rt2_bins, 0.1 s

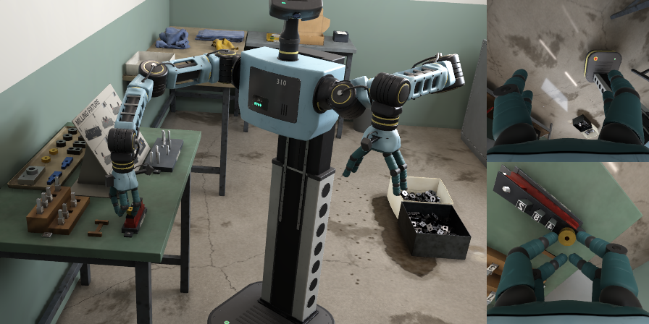R 580 -161 73, 0 0 -100, 24 97 0, 25, tips 18 -22 130, 19 20 131, -19 9 128, -19 -8 128. L 329 473 318, 0 0 -100, 0 -100 0, 112, tips 19 66 131, 19 -66 131, -19 -66 131, -19 66 131. Base. Camera 1428 949 867, -71 -57 -41, -64 76 5

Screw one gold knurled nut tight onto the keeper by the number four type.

0 128 128 128 128 128 128 196 128 128 128 128 129 128 128 134 129 128 122 129 128 128 128 128 128 128 0 128 128 128 128 128 128 128 128 128 128 128 128 128 128 128
